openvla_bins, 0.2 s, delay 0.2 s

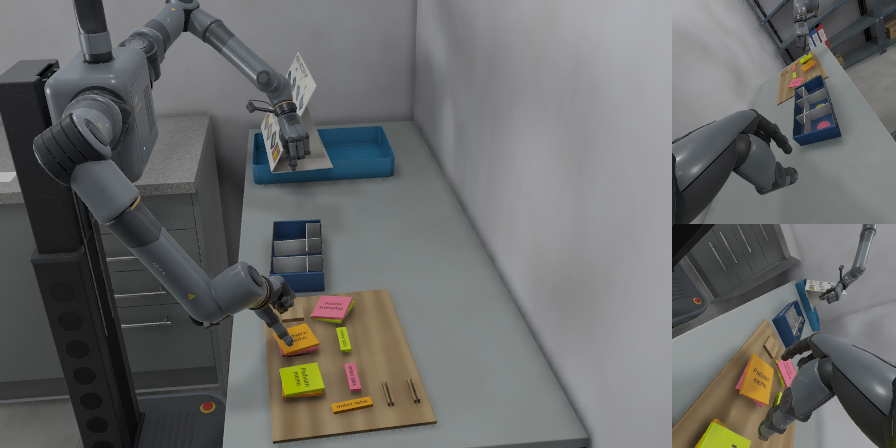R -102 195 1348, 48 70 53, -13 -54 83, 62, tips 17 -7 124, 28 99 125, 6 44 75, -13 40 66. L -119 -171 1880, 7 91 41, -46 -33 82, 10, tips 17 -28 124, 25 -65 125, 6 -44 75, -13 -40 67. Base. Camera 909, -3 -88 -47

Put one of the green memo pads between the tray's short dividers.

129 144 106 129 131 121 164 128 128 128 128 128 128 128 128 128 128 128 128 128 128 128 128 128 128 26 128 128 128 128 128 128 128 128 128 128 128 128 128 128 128
